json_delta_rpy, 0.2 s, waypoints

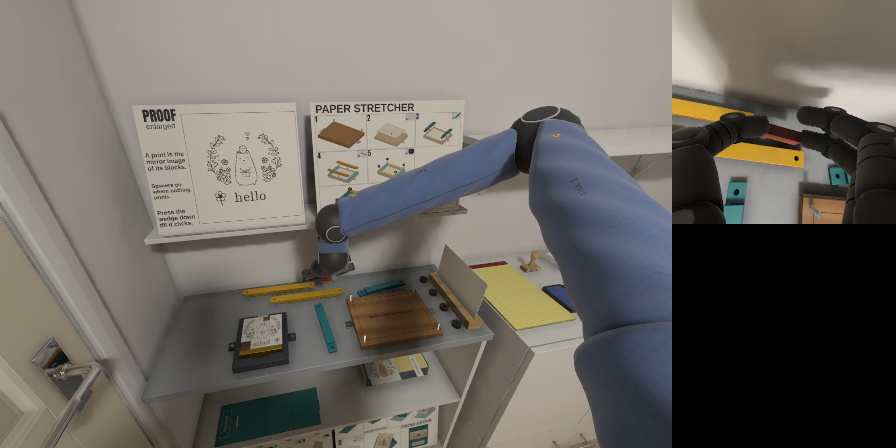R 850 -194 76, 69 -10 -71, 0 -99 14, 31, tips 0 -27 158, 15 23 158, -15 29 160. Base. Head -16 28. Camera 145 -31 641, 85 -23 -47, -27 -96 0

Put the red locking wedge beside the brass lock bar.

{"arm": {"position": {"x": -39.8, "y": 39.5, "z": 11.7}, "rotation": {"roll": 0.3, "pitch": -0.1, "yaw": -0.1}, "grip": 0.10, "thumb": {"thumb_x": 0.0, "thumb_y": 3.8, "thumb_z": -1.4}, "index": {"index_x": 0.0, "index_y": 0.7, "index_z": 0.0}, "middle": {"middle_x": 0.0, "middle_y": -6.9, "middle_z": -2.1}}, "base": {"forward": 0.0, "left": -0.1, "turn_left": 0.0}}
